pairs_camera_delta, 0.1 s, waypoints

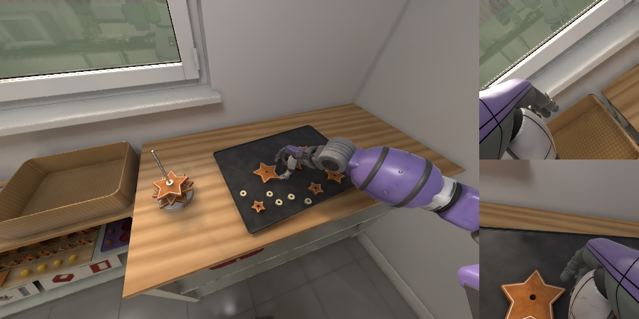R 147 32 598, -41 64 66, -4 -73 68, 45, tips 14 6 121, 15 88 122, 7 44 74, -10 40 66. L -491 -63 282, 1 68 73, 29 70 -65, 96, tips 15 12 123, 21 -106 124, 4 -106 125, -13 -107 122. Base. Camera 508, 0 -68 -73

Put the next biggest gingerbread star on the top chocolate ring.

R: position x=-15 y=+1 z=+11 rotation rx=+0.0 ry=-0.3 rz=-0.4 grip=-1 thumb thumb_x=+0 thumb_y=+0 thumb_z=+0 index index_x=+0 index_y=-1 index_z=+0 middle middle_x=+0 middle_y=+0 middle_z=+0 ring ring_x=+0 ring_y=+0 ring_z=+0 | L: position x=+0 y=+0 z=+0 | base forward=+0 left=+0 turn_left=+0.0
